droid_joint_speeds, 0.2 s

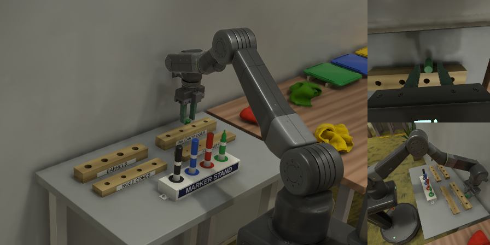R joints 17 70 39 0 71 -17, 724 -269 51, 0 0 -100, 1 -100 0, 38. Torso joints 492. Base. Camera -517 1135 960, 60 -67 -44, -72 -69 8

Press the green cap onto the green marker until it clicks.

[0.00, 0.06, 0.01, 0.00, -0.07, 0.00, 0.65, 0.000, 0.000, 0.000, 0.00]
